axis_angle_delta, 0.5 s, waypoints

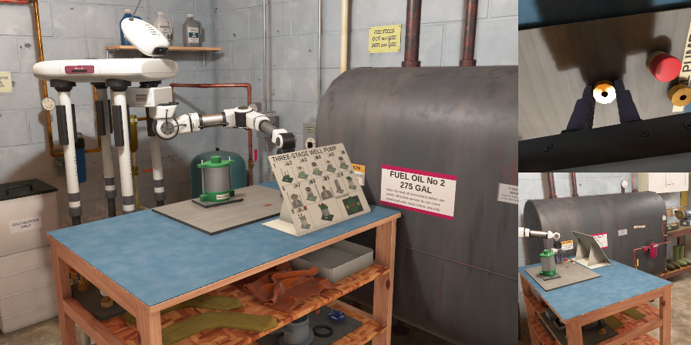R 800 -90 32, 0 0 -100, 88 -48 0, 27. Base. Camera 1122 -1962 542, -22 95 -21, 97 22 -1

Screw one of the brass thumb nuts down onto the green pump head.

position: -4.9 -1.1 7.0; rotation: 0.00 -0.01 1.00 36.1; gripper: 2.2
base: 0.0 0.0 0.0
